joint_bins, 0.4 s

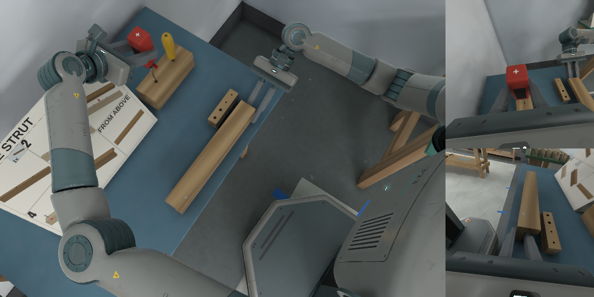R joints 10 30 -11 103 -97 88 -70, 485 -161 19, -3 80 -60, 100 5 2, 22. L joints 74 17 -69 62 -72 62 -53, 761 -67 231, 4 -77 -63, -100 -5 1, 42. Torso joints 735. Base. Camera 295 220 1002, 19 -24 -95, -80 -60 0

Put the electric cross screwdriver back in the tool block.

128 128 128 128 128 128 128 44 126 128 128 127 127 126 126 63 128 128 128 128
